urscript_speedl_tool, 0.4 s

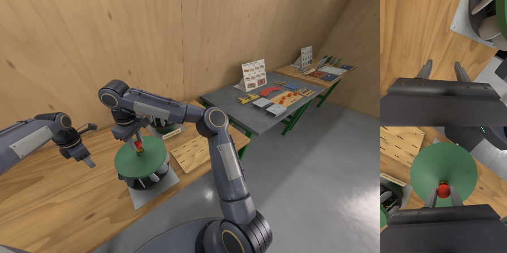R -219 401 346, 1 100 0, -35 0 -94, 33. L -453 495 323, 0 100 0, 77 0 -64, 56. Base. Camera 672, 0 66 75, 100 0 0

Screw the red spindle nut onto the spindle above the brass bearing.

speedl(in_tool([0.002, 0.002, 0.024, 0.00, -0.04, 0.00]), a=5) # right
rq_move(202) # right
speedl(in_tool([0.000, 0.000, 0.000, 0.00, 0.00, 0.00]), a=5) # left
rq_move(125) # left
set_base([0.000, 0.000, 0.000])
